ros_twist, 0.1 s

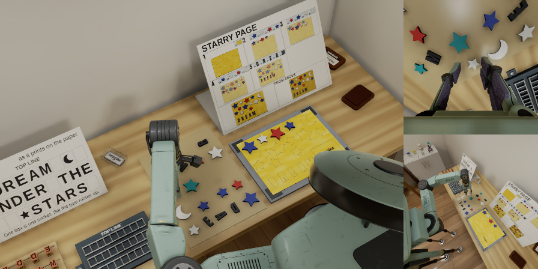R 623 210 901, 0 0 -100, -84 54 0, 42. Base. Camera -101 448 2147, 54 -25 -80, -48 -88 -5

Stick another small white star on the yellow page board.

twist: {linear: {x: 0.002, y: 0.019, z: 0.001}, angular: {x: 0.00, y: 0.00, z: 0.00}}
gripper: {position: 0.042}
cmd_vel: {linear: {x: 0.000, y: 0.000}, angular: {z: 0.00}}
